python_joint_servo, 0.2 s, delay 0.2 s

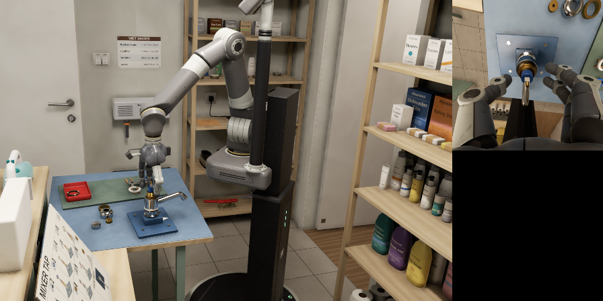R joints -88 16 -28 120 -5 54 83, 260 392 158, 1 -2 -100, 75 -67 2, 63, tips 0 -44 176, 30 42 178, 0 42 178, -30 124 157. Torso joints 774. Base. Camera -563 1661 834, 37 -87 -33, -91 -40 5
arm.servo_j([-1.544, 0.284, -0.485, 2.099, -0.092, 0.940, 1.444])
arm.gripper.move(0.063)
arm.move_thumb(0.000, -0.044, 0.176)
arm.move_index(0.030, 0.042, 0.178)
arm.move_middle(0.000, 0.042, 0.178)
arm.move_ring(-0.030, 0.124, 0.157)
torso.move(0.774)
base.move(0.000, 0.000, 0.000)

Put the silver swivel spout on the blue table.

arm.servo_j([-1.510, 0.363, -0.451, 2.134, 0.007, 0.805, 1.434])
arm.gripper.move(0.064)
arm.move_thumb(0.000, -0.045, 0.176)
arm.move_ring(-0.030, 0.125, 0.157)
